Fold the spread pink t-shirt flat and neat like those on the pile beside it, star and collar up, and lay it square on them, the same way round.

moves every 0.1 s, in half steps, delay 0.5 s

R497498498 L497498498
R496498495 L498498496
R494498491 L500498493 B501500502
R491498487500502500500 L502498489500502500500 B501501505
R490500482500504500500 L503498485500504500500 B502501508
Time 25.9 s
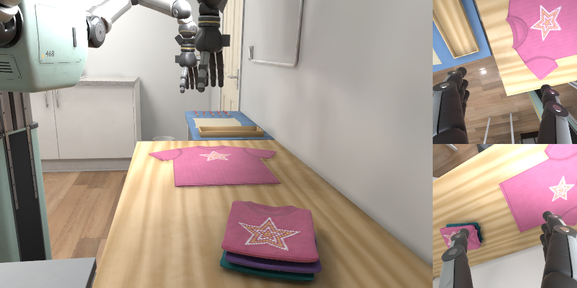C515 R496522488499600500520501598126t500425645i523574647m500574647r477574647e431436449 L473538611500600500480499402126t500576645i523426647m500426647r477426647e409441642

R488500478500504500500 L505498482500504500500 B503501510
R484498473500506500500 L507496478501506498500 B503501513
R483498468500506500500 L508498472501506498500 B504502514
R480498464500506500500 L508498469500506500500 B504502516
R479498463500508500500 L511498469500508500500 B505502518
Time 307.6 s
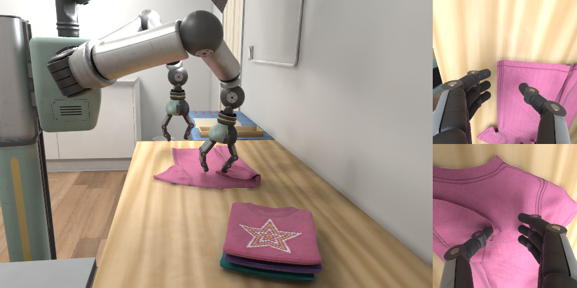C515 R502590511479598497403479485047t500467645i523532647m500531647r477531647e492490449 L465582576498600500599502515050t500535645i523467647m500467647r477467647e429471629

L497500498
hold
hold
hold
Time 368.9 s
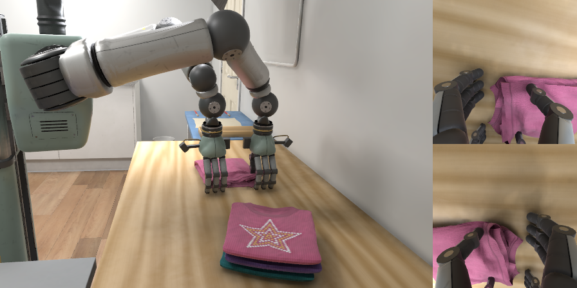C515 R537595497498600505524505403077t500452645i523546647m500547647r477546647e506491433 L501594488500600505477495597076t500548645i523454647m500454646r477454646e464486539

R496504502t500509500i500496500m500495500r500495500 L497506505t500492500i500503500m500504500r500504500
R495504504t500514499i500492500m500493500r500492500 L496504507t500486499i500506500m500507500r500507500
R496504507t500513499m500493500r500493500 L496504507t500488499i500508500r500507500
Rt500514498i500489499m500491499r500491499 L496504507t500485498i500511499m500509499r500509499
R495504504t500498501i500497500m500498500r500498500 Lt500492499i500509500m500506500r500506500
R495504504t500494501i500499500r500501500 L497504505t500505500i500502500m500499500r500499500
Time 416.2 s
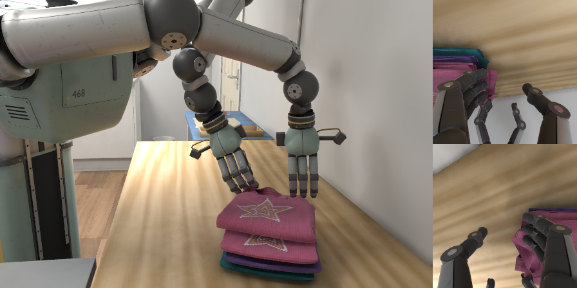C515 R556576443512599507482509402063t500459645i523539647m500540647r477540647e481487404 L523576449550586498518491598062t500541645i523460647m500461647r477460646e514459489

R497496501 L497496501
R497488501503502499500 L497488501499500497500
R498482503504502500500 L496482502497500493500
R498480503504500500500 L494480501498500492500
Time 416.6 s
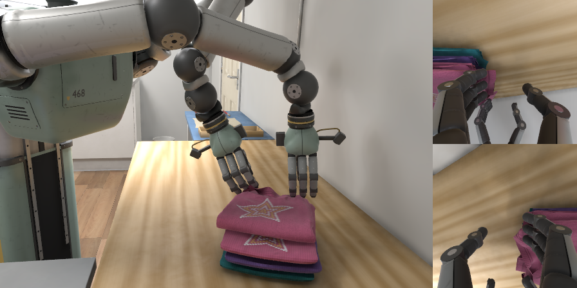C515 R556576443512599507482509402063t500459645i523539647m500540647r477540647e481486404 L523576449550586499518491598062t500541645i523460647m500461646r477460646e514459489

R497478501t500497500i500503500m500502500r500502500 L493480500500502493500t500502500i500498500m500498500r500498500
R495476490503500499500 L491482496499500494500
R495476482503500499500m500502500 L488484490498500496500t500503500i500497500m500497500r500497500
R495476478503500499500t500496500i500504500m500504500r500504500 L487484487t500503500m500497500
R495474478503500502500t500497500i500502500m500503500r500503500 L486482489498500496500i500498500r500498500
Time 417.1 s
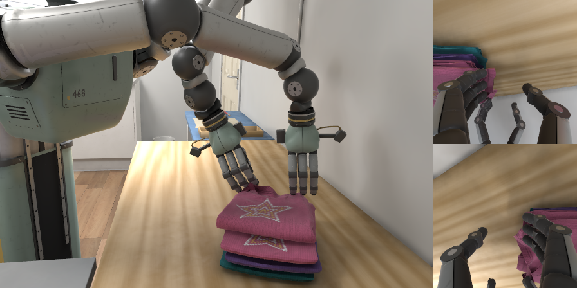C515 R556574444512599509481511402063t500459645i523539647m500540647r477540647e481485403 L523574449553585498518492598063t500541645i523460647m500461646r477460646e513457489

R494474480t500494500i500505500m500505500r500505500 L485482490498500496500t500503500i500497500m500497500r500497500
R492474476t500497500i500502500m500502500r500502500 L483486486498500496500
R487474468499500502500t500495500i500505500m500505500r500505500 L477490476498500496500t500504500i500496500m500496500r500496500e486492467
R485474460t500497500i500503500m500503500r500503500 L471492467498500496500t500502500i500498500m500498500r500498500e479492455
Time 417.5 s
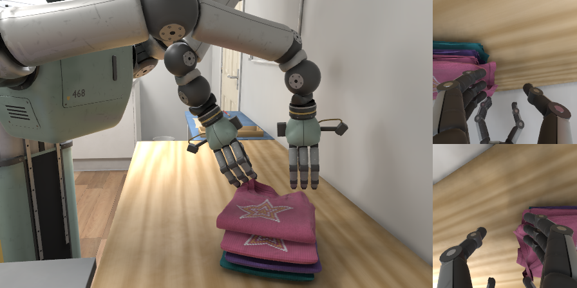C515 R556569441512599510482512403067t500457645i523542647m500542647r477542647e480482399 L521570448556583496518492598067t500543645i523458647m500458646r477458646e511454487

R485474457497500501500t500495500i500506500m500505500r500505500 L469492463496500495500t500505500i500495500m500495500r500495500e472490451
R485474457496500502500t500498500i500502500m500502500r500502500 L469494466496500495500t500502500i500498500m500498500r500498500e466488450
R484474461t500495500i500504500m500505500r500504500 L470494469498500496500t500505500i500495500m500495500r500495500e468492453
R485474460496500502500t500498500i500501500m500502500r500502500 L468494468498500496500t500502500i500499500m500499500r500498500e469494456
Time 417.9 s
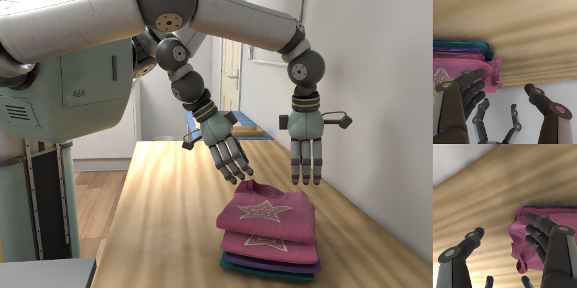C515 R555563436511599511481513403076t500452645i523546647m500546647r477546647e479478394 L517567445558581495518494598073t500546645i523455647m500455646r477455647e507452482

R485476460t500495500i500505500m500505500r500505500 L469494466495500497500t500505500i500496500m500496500r500496500e457488456
R485474460496500502500t500498500i500502500m500501500r500502500 L471494467495502497500t500502500i500499500m500499500r500499500e450484459
R484472459t500495500i500505500m500504500r500504500 L470494469498502496500t500505500i500496500m500496500r500496500e460492462
R484474461496498502500t500498500i500502500m500501500r500501500 L468494468498500496500t500502500i500499500m500499500r500499500
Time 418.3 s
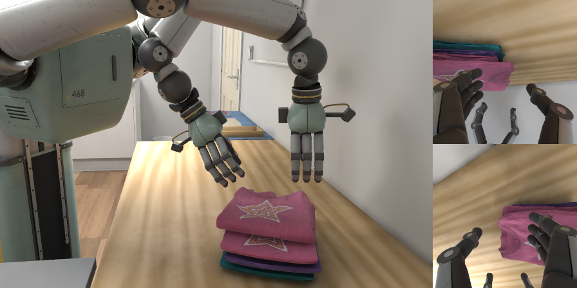C515 R552558427509599509481511402083t500449646i523550647m500550647r477550647e477473388 L512566438560579493518495598079t500549645i523452647m500452647r477452647e500449470

R485476460t500495500i500504500m500505500r500505500 L471494467496500495500t500505500i500495500m500496500r500496500
R488480466499500502500t500493500i500507500m500507500r500507500 L476494475t500506500i500494500m500494500r500494500
R492488483t500491499i500509499m500509499r500509499 L485496486498500499500e510516492
Le534528503
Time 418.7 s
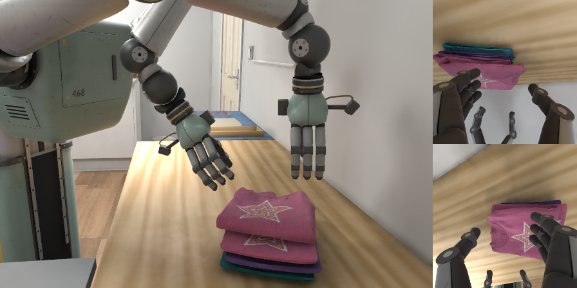C515 R550553419508599507481508402090t500445646i523554647m500554647r477554647e474468382 L506565431562578490518497598085t500553645i523449647m500449647r477449647e489447461

R501498503497500501500t500498500i500499500m500499500r500499500 Lt500499500i500501500m500501500r500501500e539530506
R497492491t500499499i500501500m500501500r500501500 L493498493498500499500t500502500i500498500m500498500r500498500
R488480474497500501500t500496500i500504500m500504500r500504500 L478496479498500496500t500504500i500497500m500497500r500497500e476502478
R487480472t500495500m500505500r500505500 L476494478498500496500t500504500
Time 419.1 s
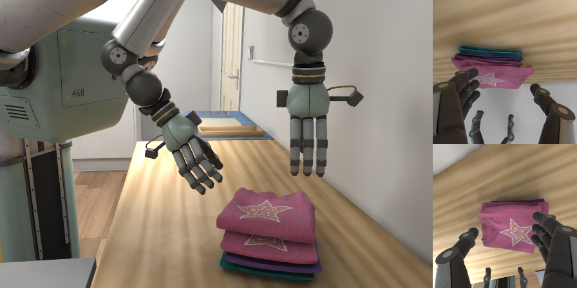C515 R547548410507600506481507402102t500440646i523560647m500560647r477560647e472465379 L500564425564576489518499598096t500558645i523444647m500444647r477444647e486448456

hold
hold
hold
hold
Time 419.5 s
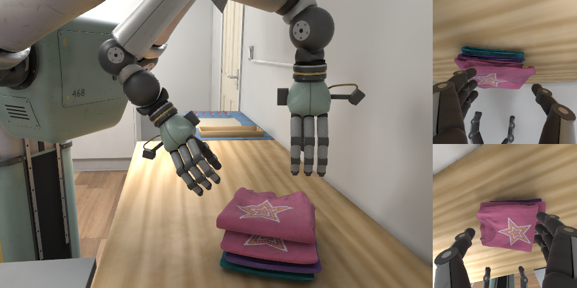C515 R547547409506600505481506402109t500436645i523563647m500563647r477563646e471464378 L500564423564576489518500598099t500559645i523442647m500442647r477442647e488452454

hold
hold
R494496501
R496498502
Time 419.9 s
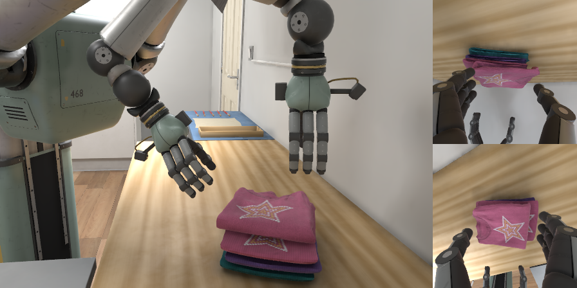C515 R546546406506600504481505402118t500431645i523567646m500567647r477567646e471464377 L497563421565575488518500598104t500562645i523440647m500440647r477440647e486452453

hold
hold
hold
R493506500499514502500t500501500i500499500m500499500r500499500
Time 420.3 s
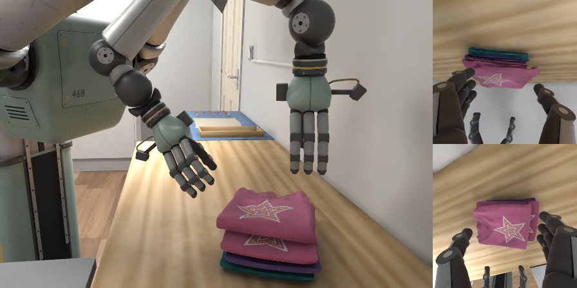C515 R546546406506600504481505402119t500431645i523567646m500567647r477567646e470463377 L497563421565575488518500598105t500562645i523440647m500440647r477440647e486452453

R487514499501530503500t500502500e502504494
R484520499502536501500i500499500m500499500e500504488
R484518499500536500500i500499500m500498500r500498500e501510487
R484518499501536503500t500502501i500498501r500498501e504518486
R487518499501536503500t500500499i500499500r500498500e504512491
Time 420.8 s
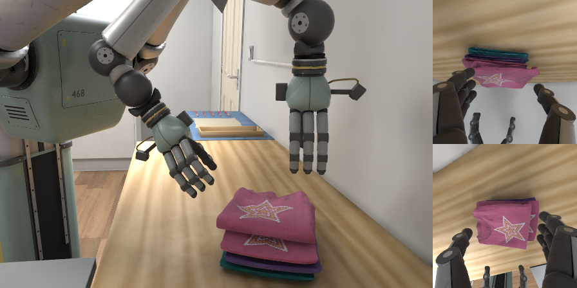C515 R545546406506600504477505403118t500431645i523567646m500567647r477567646e471464377 L497563421565575488518500598105t500562645i523440647m500440647r477440647e486452453

R487520499501536503500t500501500i500499500m500499500e503510492
R484518499500534500500t500505501i500497501m500497501r500497501
R484518499500534500500t500501500i500499500m500499500r500499500e501508491
R485518497501534503500t500503500i500498500m500498500r500498500e501504498
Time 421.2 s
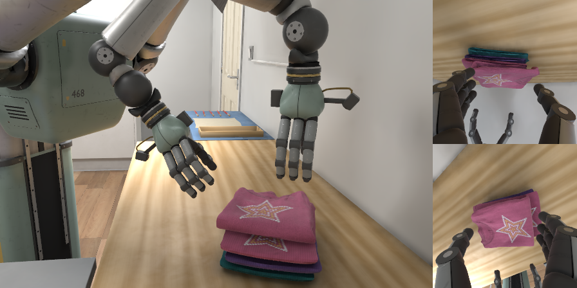C515 R543550406506600503455505411114t500433645i523566647m500565647r477565646e470465374 L497563421565575488518500598105t500562645i523440647m500440647r477440647e486451453

R487518499501536503500t500499499i500501499m500500499r500500499e502508497
R486518500501536503500t500501500i500501500m500500499
R486518500501534503500t500506501i500497501m500497501r500497501
R487518499500534500500t500502500i500497500m500498500r500499500e503512492
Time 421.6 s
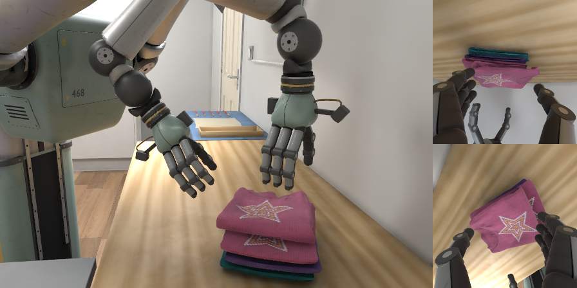C515 R540554405505600502433505426110t500435646i523563647m500563647r477563647e470467371 L497563421565575488518500598105t500562645i523440647m500440647r477440647e486451453

R485518497500536500500t500502500i500498500m500498500r500498500e501510491
R485518497501536503500t500499499i500501499
R484518499501534503500t500498500
R487518499501534503500t500503500i500498500m500498500r500498500e503512492
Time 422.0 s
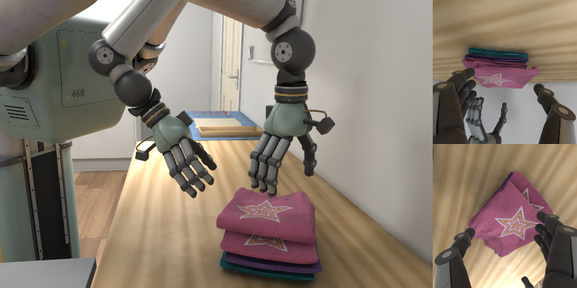C515 R537559405503600501415503447108t500436645i523564647m500562646r477562646e471469369 L497563421565575488518500598105t500562645i523440647m500440647r477440647e486451453

R487518499502536501500t500501500i500499500m500499500r500499500e502508494
R484518499499536502500t500502500m500499500
R484520499499534502500t500506501i500497501m500497501r500497501e503514495
R487518499502534501500t500501500i500497500m500499500r500499500e500506496
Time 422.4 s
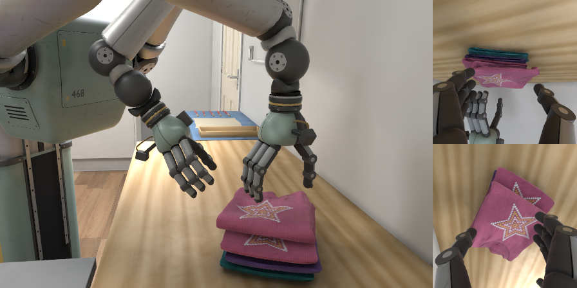C515 R534563404502600500404502471104t500438645i523561647m500560647r477560647e471472367 L497563421565575488518500598105t500562645i523440647m500440647r477440647e486452453

R487518499502536501500t500502500i500498500m500498500r500498500e502510494
R487516499501532503500t500498499i500501499m500500499r500500499e503514495
R490510501499520502500t500500499i500500499m500499500
Rt500499500i500499500m500501500r500501500
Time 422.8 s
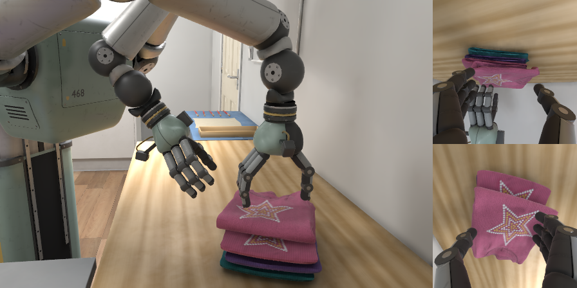C515 R531567404501600500400501498101t500440645i523560647m500559647r477559647e471474365 L497563421565575488518500598105t500562645i523440647m500440647r477440647e486451453

Ri500499500
hold
hold
hold
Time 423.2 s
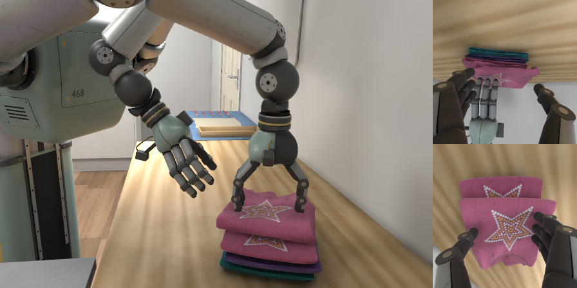C515 R529572403500600500403500523098t500441645i523558646m500557646r477557646e471475363 L497563421565575488518500598105t500562645i523440647m500440647r477440647e486452453

hold
R501498503
hold
R499500502
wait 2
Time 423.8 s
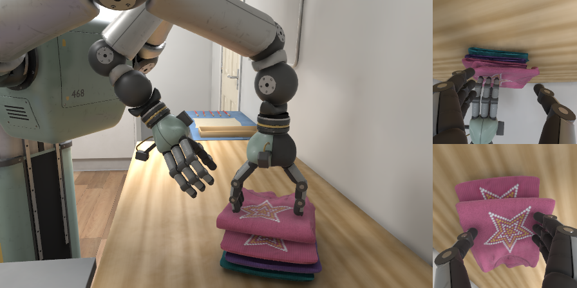C515 R529572403500600500403500523099t500441645i523558646m500557647r477558647e471475363 L497563421565575488518500598105t500562645i523440647m500440647r477440647e486452453

R497508501
R497518501501500498500
R497524501
R497522501
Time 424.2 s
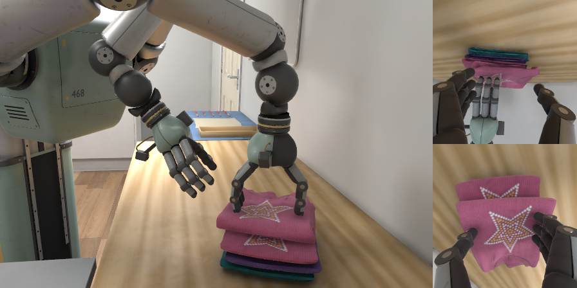C515 R529572403500600500403500523099t500441645i523558646m500557647r477558647e471475364 L497563421565575488518500598105t500562645i523440647m500440647r477440647e486452453

R497514501
hold
Rt500500499
hold
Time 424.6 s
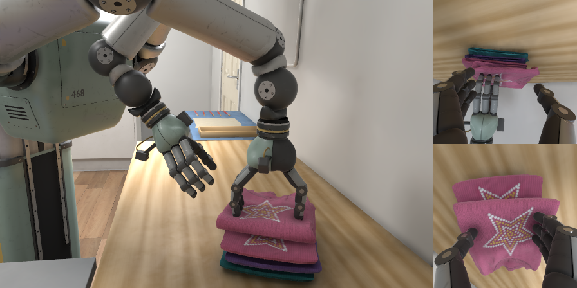C515 R529575403500600500403500523099t500441645i523558646m500557647r477558647e471477363 L497563421565575488518500598105t500562645i523440647m500440647r477440647e486452453

hold
R499500502r500499500
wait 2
R499502502
Rt500501500
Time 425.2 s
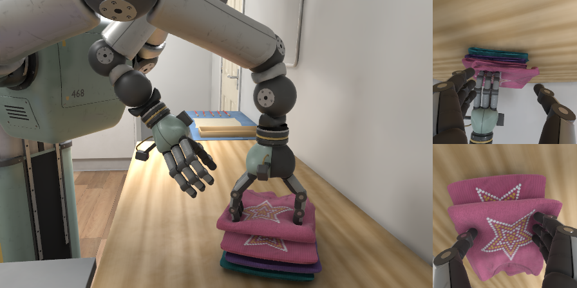C515 R529577403500600500403500523099t500441645i523558646m500557647r477558647e472478363 L497563421565575488518500598105t500562645i523440647m500440647r477440647e486452453

R499500502
Rt500501501i500500501
hold
hold
Ri500499500
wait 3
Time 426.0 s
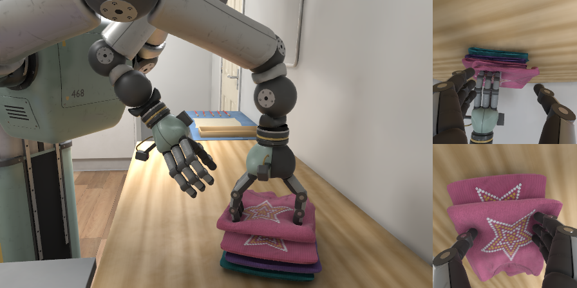C515 R529577403500600500403500523099t500441645i523558647m500558647r477558647e472479363 L497563421565575488518500598105t500562645i523440647m500440647r477440647e486452453

Rt500499500
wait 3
R497502501502500501500
R499502502501500503500t500500499
R500500500500500504500
R499500502501500506500
R498502499i500500499
R498502496
R499500494
R497500493499500502500
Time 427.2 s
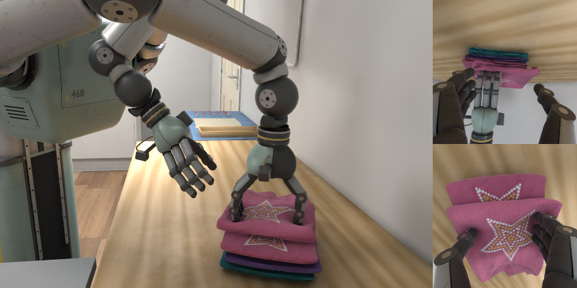C515 R529577403498600501403498523099t500441645i523557647m500558647r477558647e472479364 L497563421565575488518500598105t500562645i523440647m500440647r477440647e486452453

R498502492t500501501
R498502492i500499501
R498500492500500500500
R498502492
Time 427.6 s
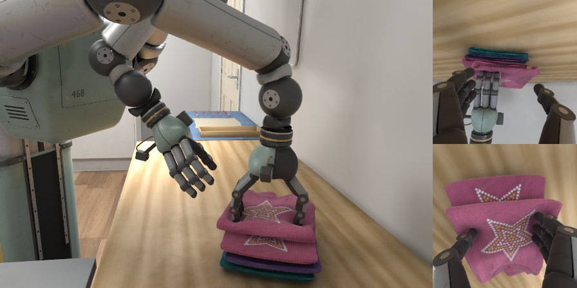C515 R529577403497600501403496523099t500441644i523558646m500558647r477558647e472479364 L497563421565575488518500598105t500562645i523440647m500440647r477440647e486452453

R498502492
R498502492
R497502491499500502500t500499500
R497502491
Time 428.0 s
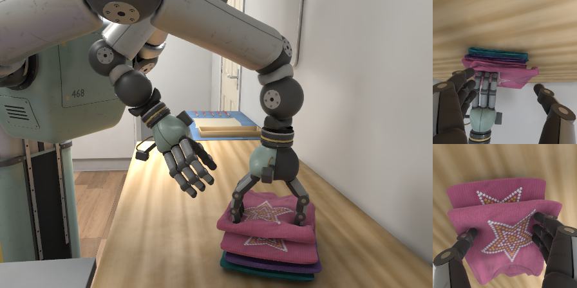C515 R529577401496600501403496523099t500441645i523557646m500558647r477557647e472479363 L497563421565575488518500598105t500562645i523440647m500440647r477440647e486452453

R499502490
R499502490500500500500
R498502492
hold
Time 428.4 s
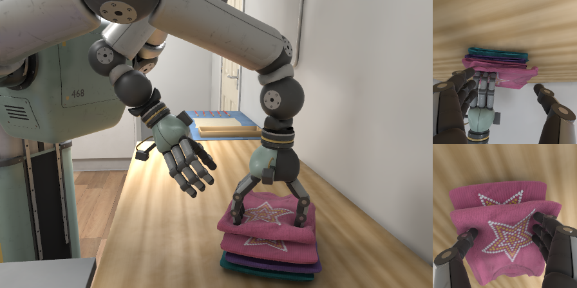C515 R529577400496600501403496522098t500441645i523557647m500558647r477557647e472479363 L497563421565575488518500598105t500562645i523440647m500440647r477440647e486452453

hold
hold
R499500502i500501500
R500500507i500501500
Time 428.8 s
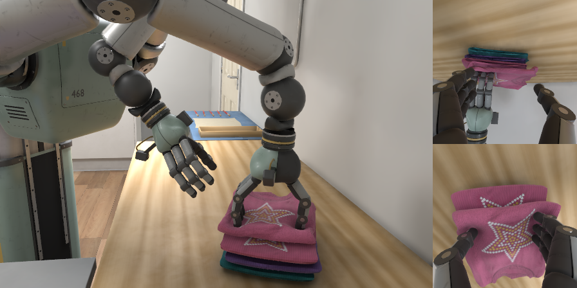C515 R529577399496600501403496522099t500441645i523557647m500558647r477557647e471479362 L497563421565575488518500598105t500562645i523440647m500440647r477440647e486452453

R501500510t500499500i500501500
R502500511i500499500
R501500513i500499500
R501500513
R501500513
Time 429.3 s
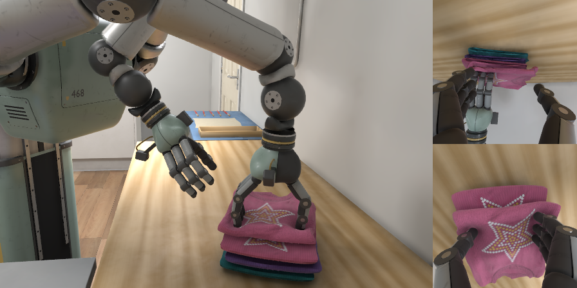C515 R529577399496600501403496522099t500441645i523558647m500558647r477557647e472479362 L497563421565575488518500598105t500562645i523440647m500440647r477440647e486452453

R501500513
R501500510
hold
hold
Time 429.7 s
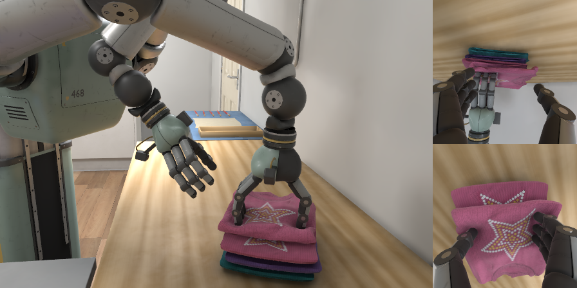C515 R530577401496600501403496522099t500441645i523557647m500558647r477557647e473479364 L497563421565575488518500598105t500562645i523440647m500440647r477440647e486452453

hold
R498484503
R498468503
R498460503
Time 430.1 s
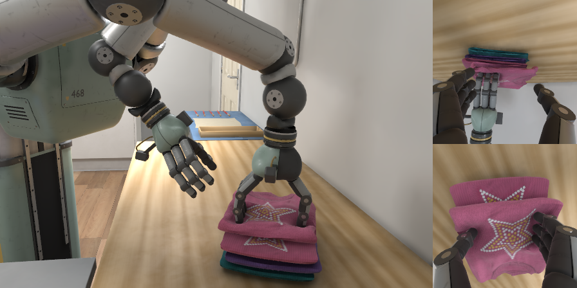C515 R530577402496600501403496523099t500441645i523557647m500558647r477557647e473479365 L497563421565575488518500598105t500562645i523440647m500440647r477440647e486452453

R499460502500498500500t500502500i500498500m500498500r500498500
R498474496504486493500t500503500i500499500
R497488491509476487500t500507501i500497501m500496501r500496501
R491494487510470485500t500502500i500497500m500498500r500497500
R491494487510470485500i500499500m500499500r500499500
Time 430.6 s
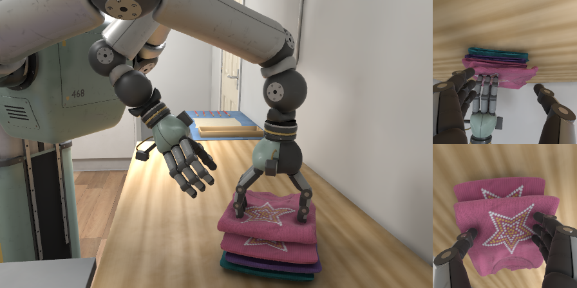C515 R530572402496600501403496522099t500440645i523557647m500558647r477557647e472476365 L497563421565575488518500598105t500562645i523440647m500440647r477440647e486452453

R493494488510470485500t500505500i500497500m500497500r500497500
R495494490510470485500t500501500i500498500m500498500r500498500
R495494490510470485500t500503500i500496500m500496500r500496500
R496494488511470483500t500503500i500496500m500496500r500496500
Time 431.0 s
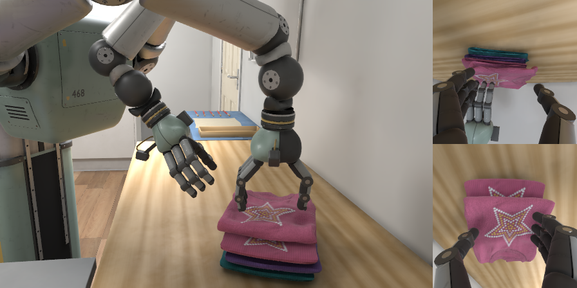C515 R530569401503600506400503507092t500445645i523555647m500555647r477554647e467474358 L497563421565575488518500598105t500562645i523440647m500440647r477440647e486452453

R496494488511470483500i500496500m500496500r500496500
R493496488510470485500t500503500i500496500m500496500r500496500e471504464
R493496488510470485500t500503500i500496500m500496500
R495494490510470485500t500503500i500495500m500495500r500496500
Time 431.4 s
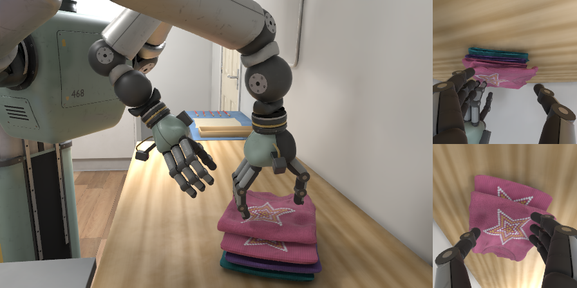C515 R529568398512598515402515485088t500446645i523552647m500552647r477551647e461474347 L497563421565575488518500598105t500562645i523440647m500440647r477440647e486452453

R496494488510470485500t500503500
R498494489510470485500t500504500i500496500m500496500r500496500
R497496491510470485500i500497500m500497500r500497500
R495496490510470485500t500504500i500496500m500496500r500496500
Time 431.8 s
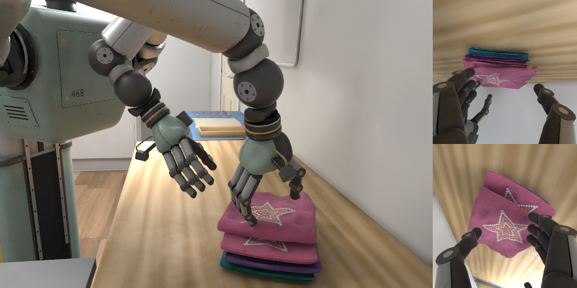C515 R528567395519594527411528465080t500449645i523547647m500547647r477547647e453475338 L497563421565575488518500598105t500562645i523440647m500440647r477440647e486451453

R496496488511470483500t500504500
R496496488511470483500i500496500m500496500r500496500
R496496488510470485500t500504500
R497494491510470485500t500504500i500496500m500496500r500496500
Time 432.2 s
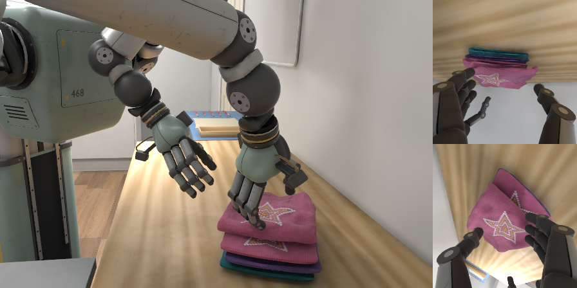C515 R528566393522590538425541448073t500453645i523543647m500543647r477543647e447478332 L497563421565575488518500598105t500562645i523440647m500440647r477440647e486451453

R497494491510470485500t500504500r500496500
R497496491510470485500t500505500i500496500m500496500r500495500
R498496489510470485500t500505500
R498496489510470485500t500505500i500496500m500496500r500496500
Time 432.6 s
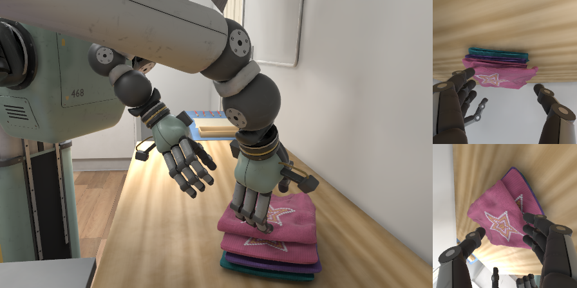C515 R527565390522583552446555436064t500457645i523539647m500539647r477539647e442481327 L497563421565575488518500598105t500562645i523440647m500440647r477440647e486451453

R497494491510470485500t500505500
R495496492510472485500t500503500
R498508499505482492500t500508498i500495499m500495499r500495499
R500520507t500503500i500498500m500498500r500498500
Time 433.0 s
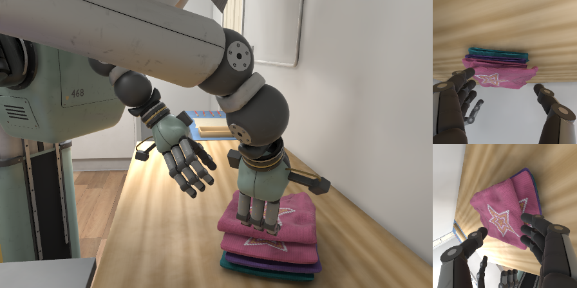C515 R527564387518576563469565431055t500462645i523535647m500535647r477534647e440483325 L497563421565575488518500598105t500562645i523440647m500440647r477440647e486451453

R501526513500500500500t500504500i500498500m500498500r500498500
R500526512t500499500r500501500
R501524510t500499500
R501526510t500500501r500499500
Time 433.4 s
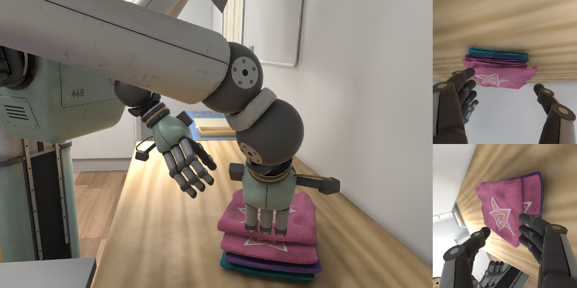C515 R526564386514571569486571431048t500466645i523532647m500532647r477531647e441485325 L497563421565575488518500598105t500562645i523440647m500440647r477440647e486451453

R501524510t500501500r500499500
R500524512t500501500
R500514507
hold
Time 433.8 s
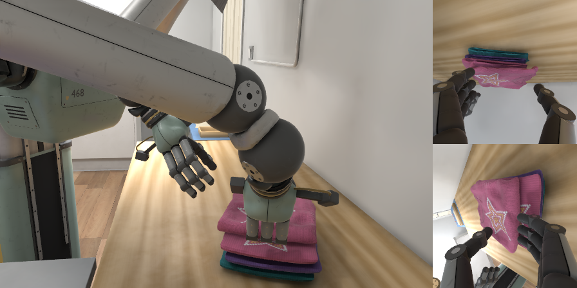C515 R527571388514571570486571431045t500468645i523530647m500530647r477531646e443488326 L497563421565575488518500598105t500562645i523440647m500440647r477440647e486451453

hold
hold
hold
R498500503
